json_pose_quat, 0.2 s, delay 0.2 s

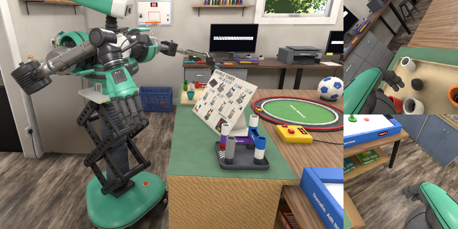R 560 -349 1074, -8 33 -94, 85 -47 -24, 96, tips 15 -12 123, 21 106 124, 4 106 125, -13 107 122, -28 104 102. L 162 898 849, 1 0 -100, -2 -100 0, 56, tips 16 -11 124, 24 -82 126, 7 -82 125, -10 -40 66, -21 -39 59. Base. Camera 1053 -802 1338, -57 72 -38, 79 62 0
{"right": {"position": [0.560, -0.349, 1.074], "rotation": [0.167, -0.857, -0.485, -0.050], "gripper": 0.096, "thumb": [0.015, -0.012, 0.123], "index": [0.021, 0.106, 0.124], "middle": [0.004, 0.106, 0.125], "ring": [-0.013, 0.107, 0.122], "little": [-0.028, 0.104, 0.102]}, "left": {"position": [0.162, 0.898, 0.849], "rotation": [0.000, 1.000, -0.011, 0.004], "gripper": 0.056, "thumb": [0.016, -0.011, 0.124], "index": [0.024, -0.082, 0.126], "middle": [0.007, -0.082, 0.125], "ring": [-0.010, -0.040, 0.066], "little": [-0.021, -0.039, 0.059]}, "base": [0.000, 0.000, 0.000]}

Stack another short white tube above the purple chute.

{"left": {"position": [0.163, 0.897, 0.839], "rotation": [0.000, 1.000, -0.007, -0.001], "gripper": 0.044, "thumb": [0.014, -0.020, 0.124], "index": [0.024, -0.074, 0.126], "middle": [0.007, -0.074, 0.125]}}
